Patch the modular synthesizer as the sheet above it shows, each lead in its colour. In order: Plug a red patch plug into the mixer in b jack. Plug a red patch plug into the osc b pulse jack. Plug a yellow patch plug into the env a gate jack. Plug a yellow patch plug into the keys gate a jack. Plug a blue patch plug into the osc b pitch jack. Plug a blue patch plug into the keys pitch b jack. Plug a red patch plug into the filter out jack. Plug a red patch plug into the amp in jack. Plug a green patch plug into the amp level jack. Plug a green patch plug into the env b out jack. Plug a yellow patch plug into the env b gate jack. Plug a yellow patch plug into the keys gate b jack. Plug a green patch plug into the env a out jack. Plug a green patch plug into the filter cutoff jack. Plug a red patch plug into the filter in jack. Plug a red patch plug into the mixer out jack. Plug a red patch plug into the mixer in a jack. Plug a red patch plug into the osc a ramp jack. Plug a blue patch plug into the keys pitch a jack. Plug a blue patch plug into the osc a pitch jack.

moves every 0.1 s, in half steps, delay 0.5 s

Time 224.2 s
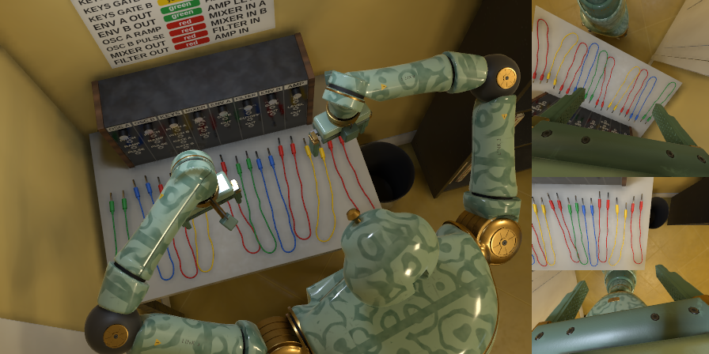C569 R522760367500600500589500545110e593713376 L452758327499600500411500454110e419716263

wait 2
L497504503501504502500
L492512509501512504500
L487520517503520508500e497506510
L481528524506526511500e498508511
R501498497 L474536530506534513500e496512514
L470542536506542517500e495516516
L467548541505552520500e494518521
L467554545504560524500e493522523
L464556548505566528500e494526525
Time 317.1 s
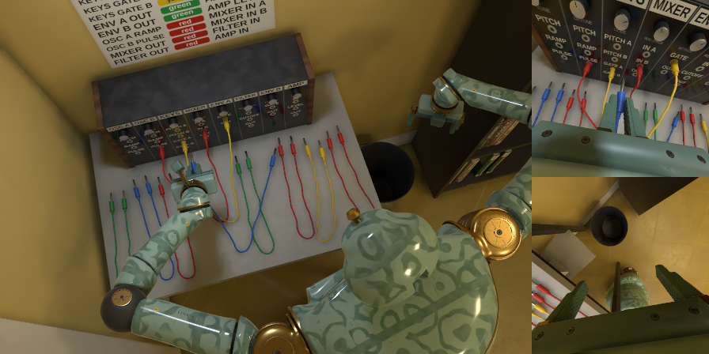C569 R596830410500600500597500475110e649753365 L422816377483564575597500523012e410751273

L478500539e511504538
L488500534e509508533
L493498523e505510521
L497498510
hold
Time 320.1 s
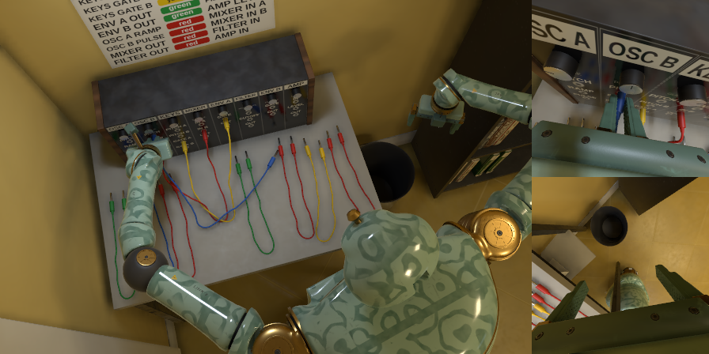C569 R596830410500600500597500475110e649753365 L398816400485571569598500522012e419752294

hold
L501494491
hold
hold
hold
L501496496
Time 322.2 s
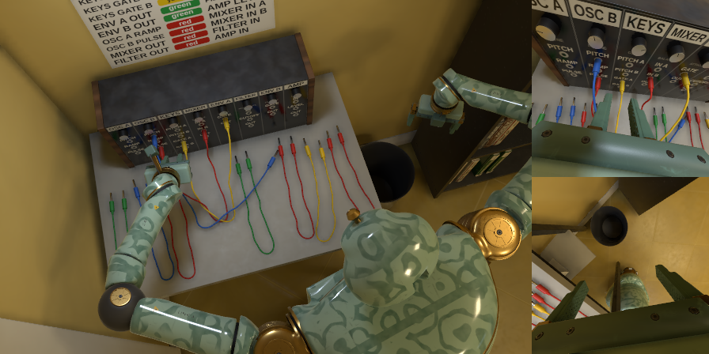C569 R596830410500600500597500475110e649753366 L419812381494569573600500509027e411749274

L601538474504520501500
L596538478504520499500
L590540484504520499500
L574542500502516499500
L556544517502510499500
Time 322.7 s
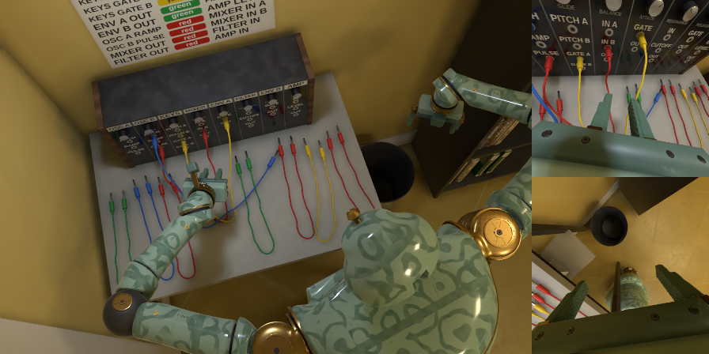C569 R596829410500600500597500475110e649753366 L446822374508566574599500489027e411759274

L538546536
L524546547500502500500
L514544548
L510538543
L507528532
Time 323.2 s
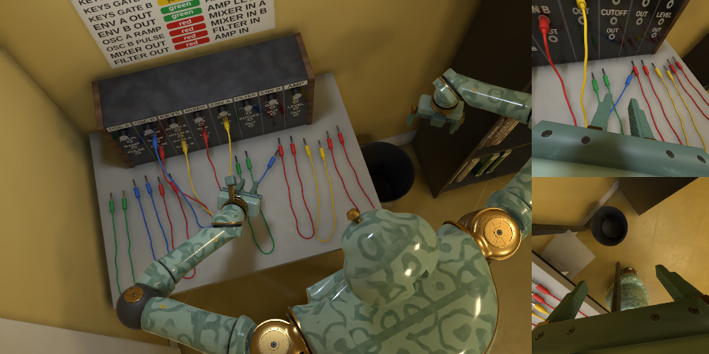C569 R596829410500600500597500475110e649753365 L468833371520564574596500474027e414770280

L505518521
L503508509
hold
hold
hold
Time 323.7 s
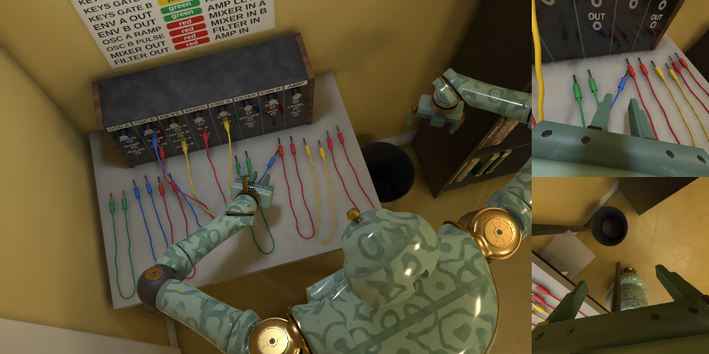C569 R596830410500600500597500475110e649753366 L474844383521564574596500472027e421778291

L502502506
L505508515
L512514528
L515520537
L514524542
L514528540
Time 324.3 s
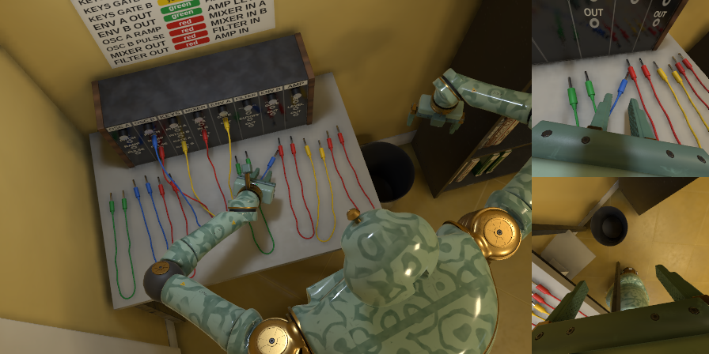C569 R596830410500600500597500475110e649753365 L474846385521564574596500472027e423779293

L512528530
L508524518
L504518511500500500500
L500512506
hold
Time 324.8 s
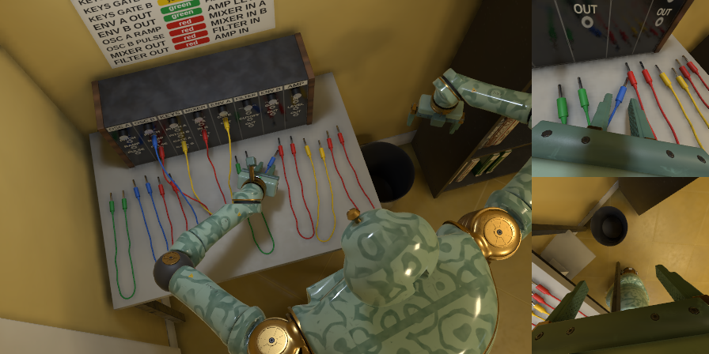C569 R596830410500600500597500475110e649753366 L478851394521564574596500472027e430782301

hold
hold
L499498498500500500473
hold
hold
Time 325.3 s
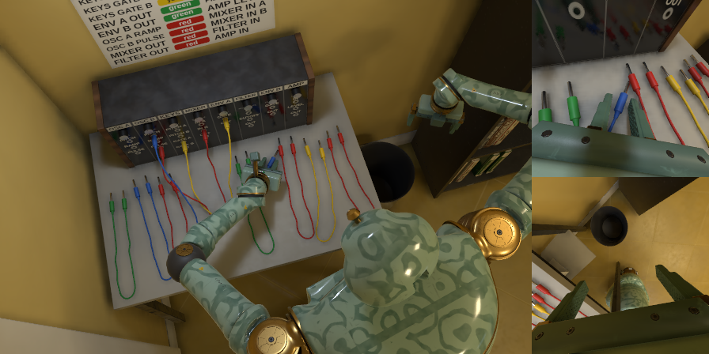C569 R596830410500600500597500475110e649753366 L479856398521564574596500472027e433785303

L502500499
L501498496
L498494488
L494484477
L490474463
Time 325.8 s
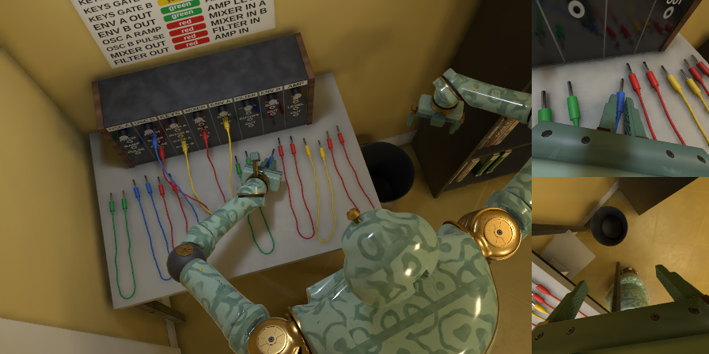C569 R596830410500600500597500475110e649753366 L479856398521564574596500472012e433784303

L487462456
L486450452
L487434456
L490422463
L493416475
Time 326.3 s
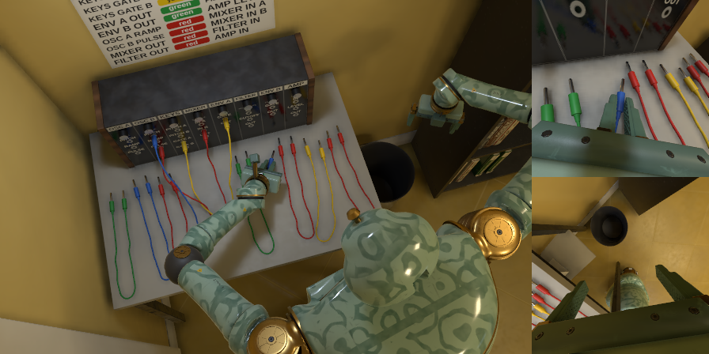C569 R596830410500600500597500475110e649753365 L478854394521564574596500472012e429783300

L496416482
L498430488
L500450494
L501472496
L499486498
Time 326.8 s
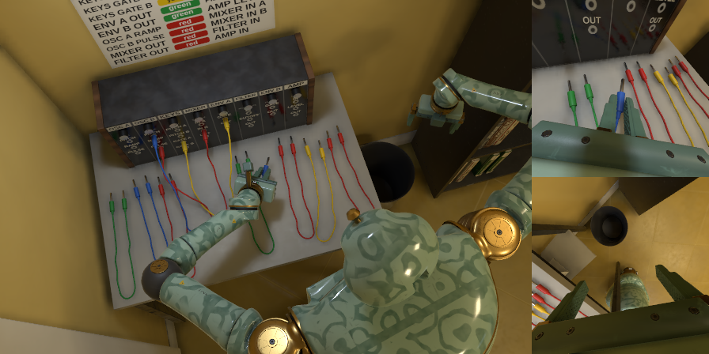C569 R596830410500600500597500475110e649753366 L475838383521564574596500472012e420772291

hold
hold
L500500500
L496494499
L485486499500496500500
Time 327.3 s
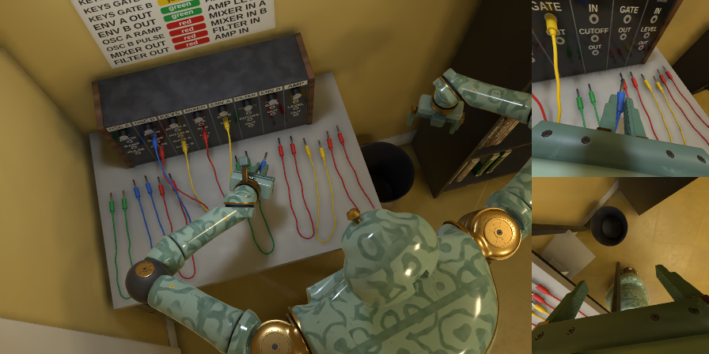C569 R596830410500600500597500475110e649753366 L474825381521564574596500472012e417763290

L468472498500492500500
L449460499500486500500
L430456499500480500500
L411462499500474500500
L398474499500472500500
L391486497500470500500
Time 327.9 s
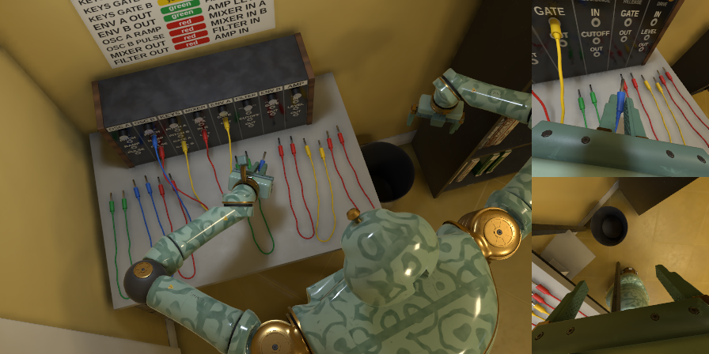C569 R596830410500600500597500475110e649753365 L472823381520564574597500474012e416761288

L387498498500470500500
L387504498501468502500
L395510502501470502500
L409516506500474500500
L431526515500482500500
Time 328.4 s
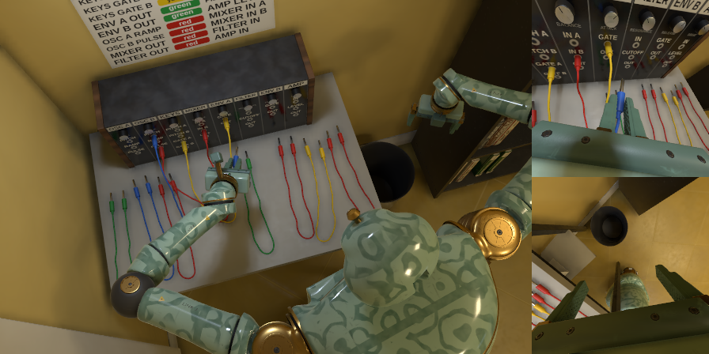C569 R596830410500600500597500475110e649753366 L451814381505564576600500494012e412755279

L454532526498490501500
L472534535498494501500
L484534535
L491528530
L496520520
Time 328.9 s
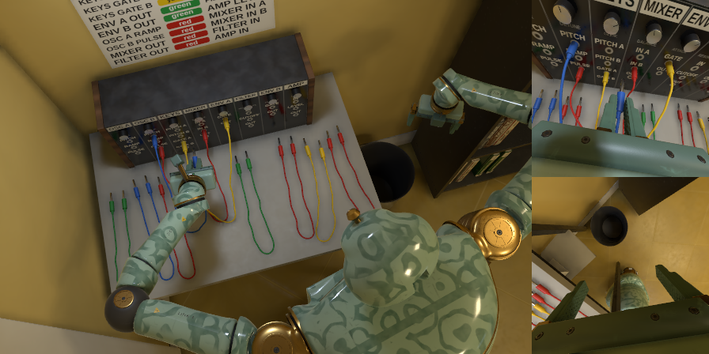C569 R596829410500600500597500475110e649753366 L424817382486564575598499519012e411757276

L498510511
hold
hold
L501500497
hold
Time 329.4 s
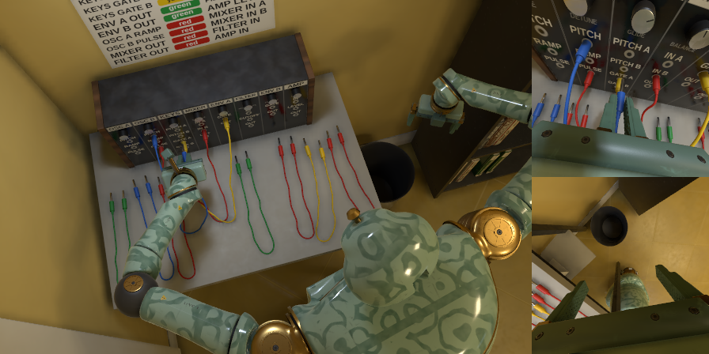C569 R596830410500600500597500475110e649753366 L418825390483565574597500523012e414761284

L499500503503500501500
L498500505
L495500510504502501500
L493498517504502501500
L493500522
L494500525503500501500
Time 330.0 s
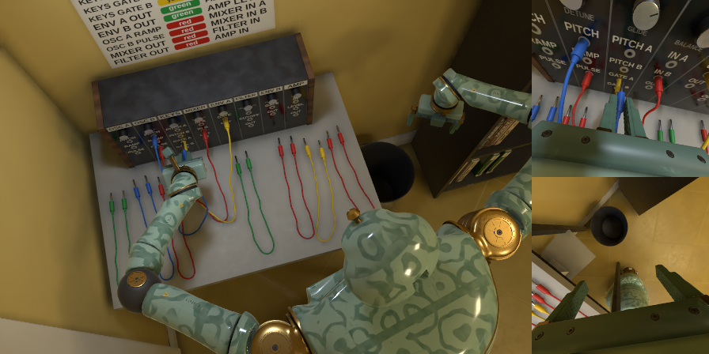C569 R596830410500600500597500475110e649753365 L418826391483564574597500523012e415762285

L493498530
L492498532
L493500534
L489500542
L489502542
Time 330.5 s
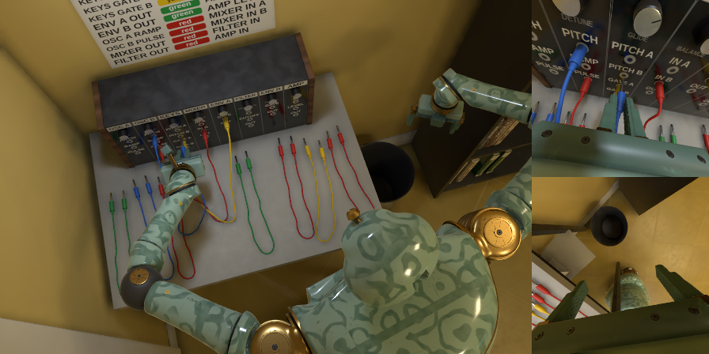C569 R596830410500600500597500475110e649753365 L417826396483562576598500522012e416763288

L490504537
L492504526
L496504518
hold
hold
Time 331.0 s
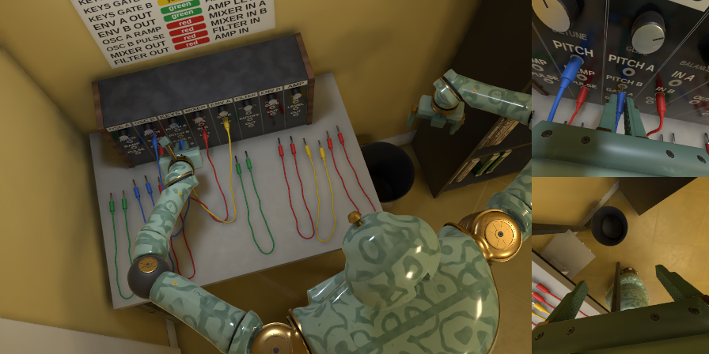C569 R596829410500600500597500475110e649753366 L415826402483562576598500522013e420761295

L497504510
L501504496
L503504490
L505504490502502499500
hold
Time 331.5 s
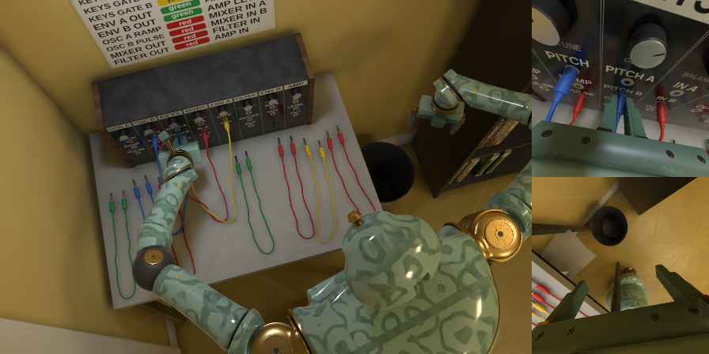C569 R596829410500600500597500475110e649753366 L415826404483562576598500522012e421761297

hold
hold
L504504492497502499511
hold
hold
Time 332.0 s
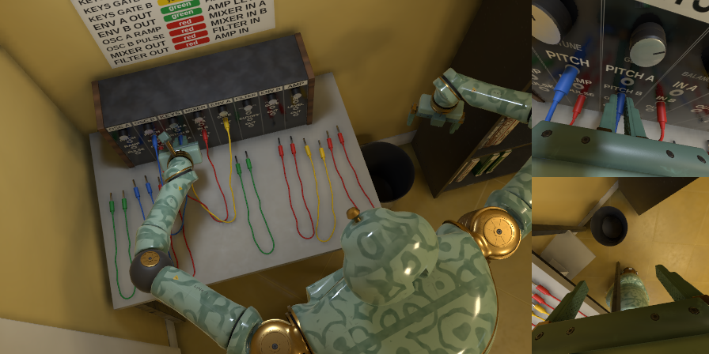C569 R596830410500600500597500475110e649753366 L415826404483561577598500522012e420762295

L501498496500500500500
L502496495
L503488490
L505474477
L510464461
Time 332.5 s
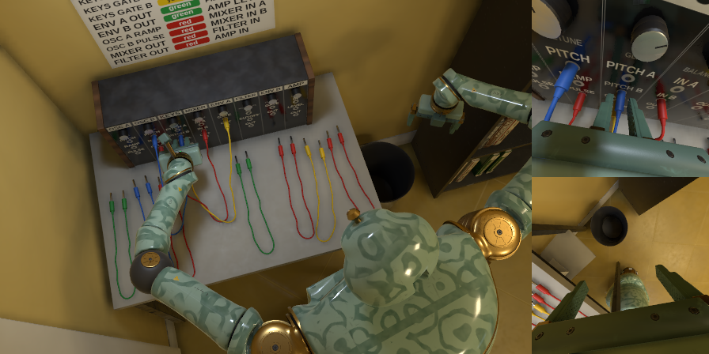C569 R596829410500600500597500475110e649753366 L415826403483562577598500521023e420762294

L516454442
L520450423
L528454416
L539466421
L556482441500502500500
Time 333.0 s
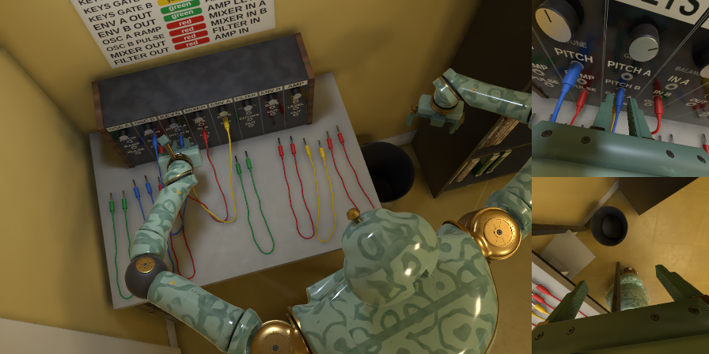C569 R596830410500600500597500475110e649753365 L416822398483562577598500522023e416760289

L577502465
L594520485497504499500
L604528500497504499500
L608534505497504499500
L610536507497504499500
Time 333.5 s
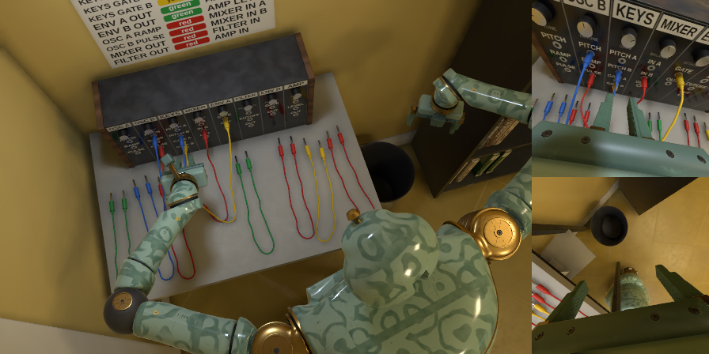C569 R596829410500600500597500475110e649753366 L424812380483562577598500521023e410756272

L608536507498504501500
L608536507498504501500
L608536505499504498500
L608538505499504498500
L601540510499504498500
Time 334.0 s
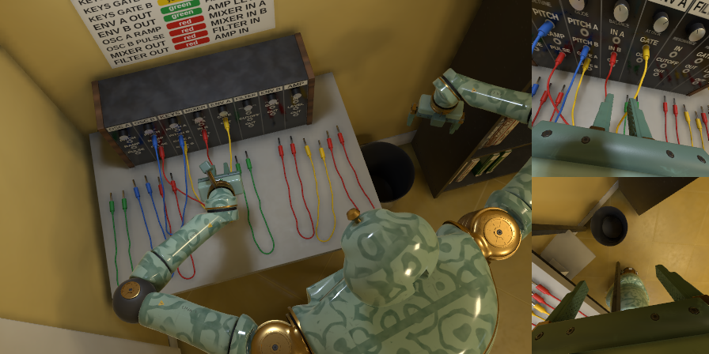C569 R596830410500600500597500475110e649753366 L451820379486563576598500518023e414763283

L589544514498504501500
L569548523
L543548534500502500500
L519548544
L504544547
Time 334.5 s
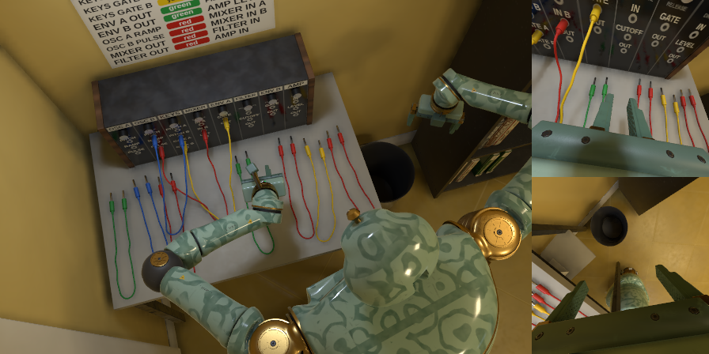C569 R596829410500600500597500475110e649753366 L478830380489564576599500515023e426774300

L495536542
L493524528
L493514515
hold
L498500501
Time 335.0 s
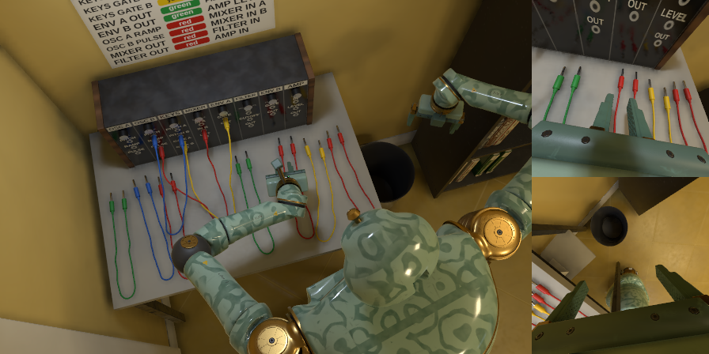C569 R596830410500600500597500475110e649753366 L489842390490564576599500513023e438783309

hold
hold
L500504506
L499508515
L499516528
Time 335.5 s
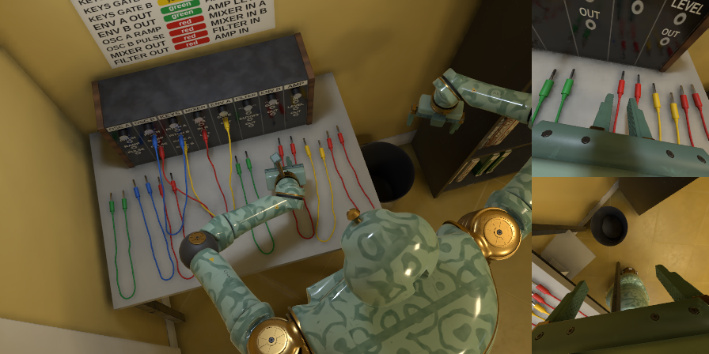C569 R596830410500600500597500475110e649753365 L488846394490564576599500513023e440784310

L496520537500498500500
L495526542
L494526538
L497526528
L498524520
L499518511
L499510504
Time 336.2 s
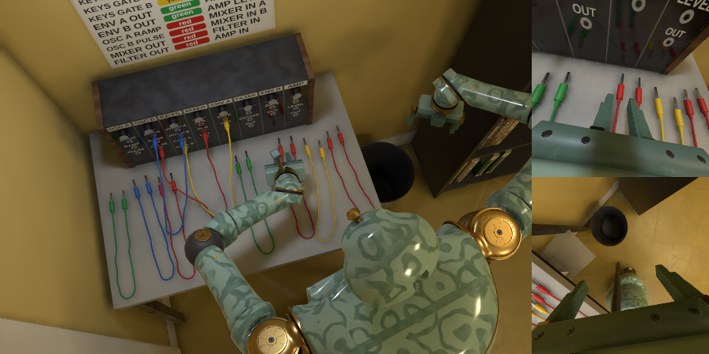C569 R596830410500600500597500475110e649753366 L488850401489564576599500514023e446785314

L498504501
hold
L500500500
L500500500500498500477
hold
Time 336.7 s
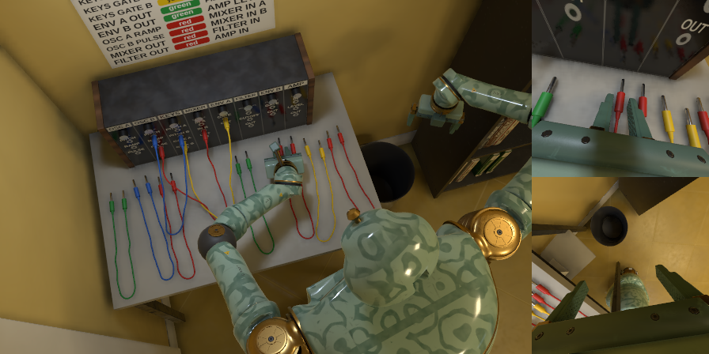C569 R596830410500600500597500475110e649753365 L487856407489564576599500514023e451788315

hold
hold
L501500497
L501496491e492492501
L504488482
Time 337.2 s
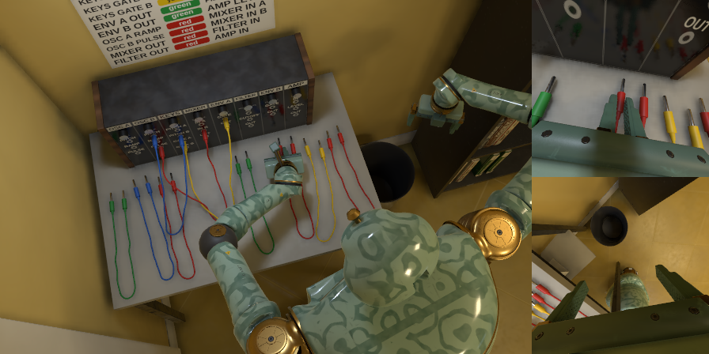C569 R596830410500600500597500475110e649753366 L487856407489564576599500515012e451788315

L505476466
L506464449
L510452435
L510440431
L508424438
L502414451
L487410475500498500500
